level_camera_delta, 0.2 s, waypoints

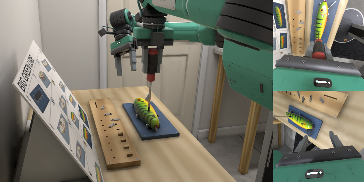R -30 276 992, 13 87 -48, -68 43 59, 70. L 52 210 781, 0 100 0, 96 0 27, 29. Base. Camera 387, 1 34 94, 100 -3 0

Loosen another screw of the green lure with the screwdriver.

R500500500 L500502500500443500490 B500500500
